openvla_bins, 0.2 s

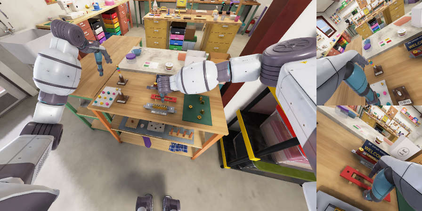R 45 -65 831, 0 62 78, 24 -76 60, 32, tips 21 22 153, 22 94 154, 8 54 93. L -341 -250 680, 0 62 79, -6 78 -62, 119, tips 21 13 152, 30 -130 154, 6 -130 154. Base. Camera 1478, 0 -62 -79

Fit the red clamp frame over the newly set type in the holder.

128 129 129 128 128 128 52 128 131 128 128 126 128 128 128 128 128 128 128 128 128 128 255 128 128 128 128 128 128 128 128 128 128 128 128
